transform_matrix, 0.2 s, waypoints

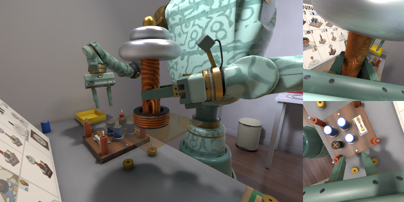R 411 -207 910, 0 27 -96, 99 -16 -5, 41. L 391 78 988, 56 -81 -18, -82 -57 0, 42. Base. Camera 589 339 1046, -59 -77 -23, -79 61 -2
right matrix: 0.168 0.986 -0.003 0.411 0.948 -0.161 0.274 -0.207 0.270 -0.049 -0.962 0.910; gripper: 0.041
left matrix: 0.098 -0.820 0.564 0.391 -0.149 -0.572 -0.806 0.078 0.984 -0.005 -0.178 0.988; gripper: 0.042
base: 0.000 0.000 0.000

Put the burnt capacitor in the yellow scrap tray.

right matrix: 0.408 0.911 0.052 0.389 0.888 -0.410 0.209 -0.180 0.212 -0.039 -0.976 0.909
left matrix: 0.094 -0.819 0.566 0.392 -0.145 -0.574 -0.806 0.082 0.985 -0.006 -0.173 0.989; gripper: 0.032
